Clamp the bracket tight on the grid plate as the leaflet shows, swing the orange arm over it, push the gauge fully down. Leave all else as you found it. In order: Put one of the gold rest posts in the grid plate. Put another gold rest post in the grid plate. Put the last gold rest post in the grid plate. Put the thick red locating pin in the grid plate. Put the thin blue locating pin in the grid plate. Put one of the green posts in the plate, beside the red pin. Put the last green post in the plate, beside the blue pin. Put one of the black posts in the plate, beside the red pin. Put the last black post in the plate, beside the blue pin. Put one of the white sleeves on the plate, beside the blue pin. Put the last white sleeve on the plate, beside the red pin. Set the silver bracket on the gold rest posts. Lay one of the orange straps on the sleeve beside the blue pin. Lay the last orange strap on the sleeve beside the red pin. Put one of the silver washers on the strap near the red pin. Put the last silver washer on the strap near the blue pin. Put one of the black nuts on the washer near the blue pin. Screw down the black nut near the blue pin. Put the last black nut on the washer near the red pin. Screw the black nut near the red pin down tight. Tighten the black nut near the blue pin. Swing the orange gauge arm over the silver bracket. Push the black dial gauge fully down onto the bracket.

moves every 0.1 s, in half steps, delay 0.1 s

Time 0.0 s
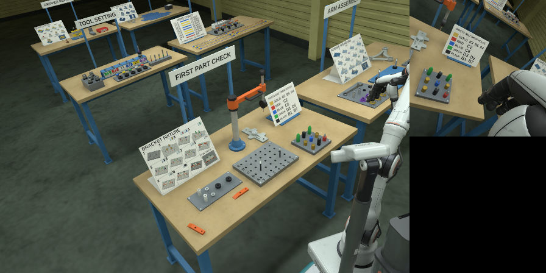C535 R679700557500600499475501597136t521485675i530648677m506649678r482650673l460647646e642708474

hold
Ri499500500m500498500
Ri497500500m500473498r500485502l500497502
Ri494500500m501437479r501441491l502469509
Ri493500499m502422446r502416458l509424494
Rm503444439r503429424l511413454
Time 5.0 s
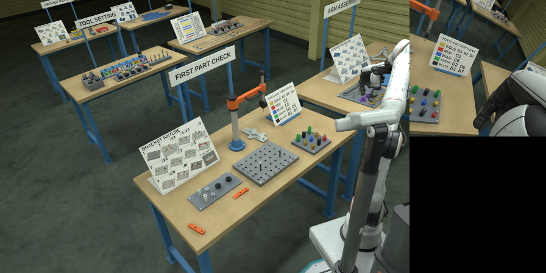C535 R667699579498600501482498598021t521536677i521596678m509562605r486557594l470555585e633676464

R465582563499500502500
R467584564497500501500
R468586567
R467582564500500500500
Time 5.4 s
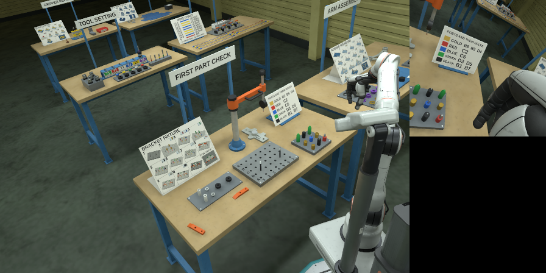C535 R661715591497600498482501598021t521536677i521596678m509562605r486557594l470555585e634676467

R465582563
R467584564502500501500
R467584564502502501500
R465584563505504503500
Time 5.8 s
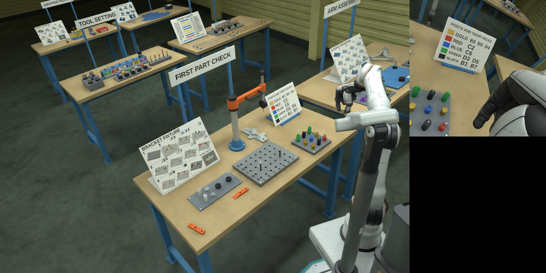C535 R653733605497600497482503598021t521536677i521596678m509562605r486557594l470555585e637677475

R467584559511508501500
R467584559513512500500
R464584560513512500500
R463582562509512500500
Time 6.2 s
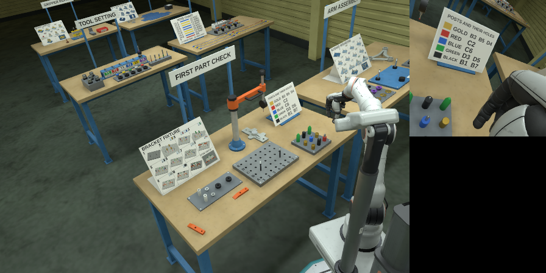C535 R645754621497600502489497599021t521536677i521596678m509562605r486557594l470555585e637678485

R465582563504514497500
R465580563500512496500
R468570556497510496500
R476556544497508496500
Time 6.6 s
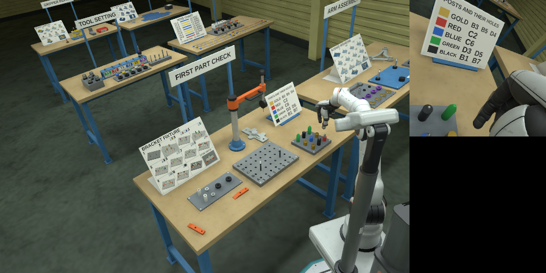C535 R638769632499600501496499600021t521536677i521596678m509562605r486557594l470555585e637682496

R485538526
R492528512503502499500
R498514504
hold
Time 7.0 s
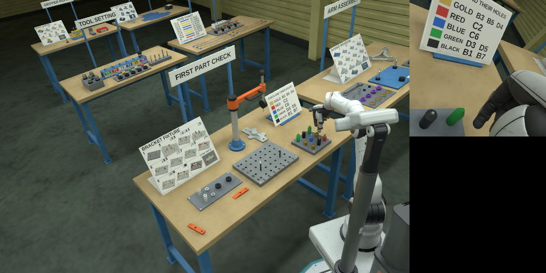C535 R635778638500600500499500600021t521536677i521596678m509562605r486557594l470555585e636685505

hold
hold
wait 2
R501496498
R502496496
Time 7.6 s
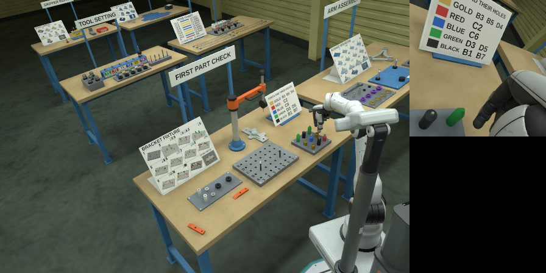C535 R636778638500600500499500600021t521536677i521596678m509562605r486557594l470555585e636685505

hold
hold
hold
R499508497
R498520495498500499500
